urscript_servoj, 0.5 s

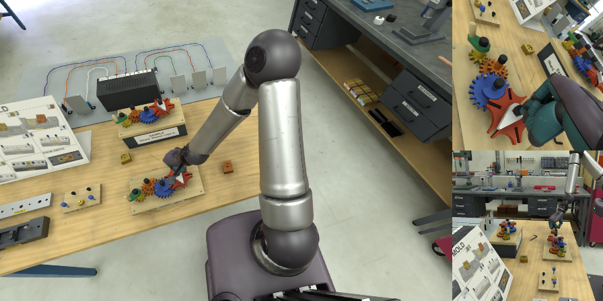R joints -1 48 35 122 20 -18 -53, 406 274 104, 0 0 -100, 63 77 0, 0, tips 21 44 81, 18 46 124, 6 43 75, -10 40 66, -23 39 60. Torso joints 765. Base. Camera 11 143 836, 53 -9 -85, -17 -99 0
servoj([-0.0169, 0.8304, 0.6074, 2.1261, 0.3431, -0.3197, -0.9200])
rq_move(255)
set_thumb([0.021, 0.044, 0.081])
set_index([0.018, 0.046, 0.124])
set_middle([0.006, 0.043, 0.075])
set_ring([-0.010, 0.040, 0.066])
set_little([-0.023, 0.039, 0.060])
set_torso([0.765])
set_base([0.000, 0.000, 0.0000])

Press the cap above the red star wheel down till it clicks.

servoj([-0.0199, 0.8721, 0.5987, 2.1173, 0.3237, -0.3473, -0.9234])
set_thumb([0.022, 0.045, 0.081])
set_index([0.017, 0.048, 0.124])
